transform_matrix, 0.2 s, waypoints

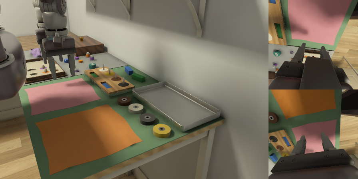R 267 73 123, 0 1 -100, -100 4 0, 53. L 275 273 121, -1 0 -100, -100 4 1, 53. Base. Camera 116 -667 398, 46 78 -43, 86 -51 -1
right matrix: -0.040 -0.999 0.000 0.267 -0.999 0.040 0.009 0.073 -0.009 0.001 -1.000 0.123; gripper: 0.053
left matrix: -0.043 -0.999 -0.007 0.275 -0.999 0.043 -0.002 0.273 0.003 0.007 -1.000 0.121; gripper: 0.053
base: 0.000 0.000 0.000

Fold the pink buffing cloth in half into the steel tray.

right matrix: -0.040 -0.999 0.001 0.267 -0.999 0.040 0.010 0.073 -0.010 0.000 -1.000 0.103
left matrix: -0.043 -0.999 -0.007 0.274 -0.999 0.043 -0.003 0.272 0.003 0.007 -1.000 0.100
